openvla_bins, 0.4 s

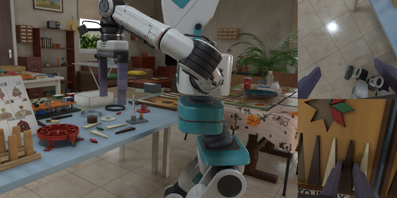R 272 23 1924, -3 98 19, 61 -14 78, 26. L -112 -8 810, -2 98 20, -51 -18 84, 128. Base. Camera 427, 3 -98 -20

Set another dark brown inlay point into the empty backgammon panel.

127 118 127 128 128 128 52 128 128 128 128 128 128 255 128 128 128
